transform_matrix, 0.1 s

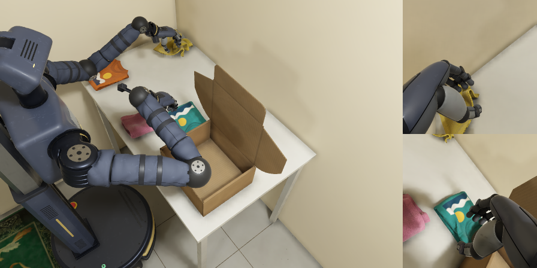R 423 -51 953, 0 0 -100, 93 38 0, 50, tips 15 14 124, 21 79 125, 4 79 125, -12 80 122, -27 82 109. L 704 314 898, 20 -2 -98, -98 7 -20, 41, tips 15 -19 125, 21 -75 126, 4 -75 125, -13 -75 122, -27 -77 109. Base. Camera 79 -804 1933, 34 48 -81, 81 -58 0
right matrix: -0.376 0.926 0.003 0.423 0.926 0.376 0.002 -0.051 0.001 0.003 -1.000 0.953; gripper: 0.050; thumb: 0.015 0.014 0.124; index: 0.021 0.079 0.125; middle: 0.004 0.079 0.125; ring: -0.012 0.080 0.122; little: -0.027 0.082 0.109
left matrix: -0.075 -0.978 0.196 0.704 -0.997 0.073 -0.018 0.314 0.003 -0.197 -0.980 0.898; gripper: 0.041; thumb: 0.015 -0.019 0.125; index: 0.021 -0.075 0.126; middle: 0.004 -0.075 0.125; ring: -0.013 -0.075 0.122; little: -0.027 -0.077 0.109
base: 0.000 0.000 0.000

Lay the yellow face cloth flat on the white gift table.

right matrix: -0.376 0.926 0.002 0.423 0.926 0.376 0.002 -0.051 0.001 0.003 -1.000 0.953; gripper: 0.051; thumb: 0.015 0.013 0.125; middle: 0.004 0.080 0.125; ring: -0.013 0.080 0.122
left matrix: -0.161 -0.960 0.231 0.716 -0.987 0.156 -0.043 0.324 0.005 -0.235 -0.972 0.894; gripper: 0.038; thumb: 0.015 -0.019 0.124; index: 0.021 -0.074 0.126; middle: 0.004 -0.074 0.125; little: -0.027 -0.076 0.109
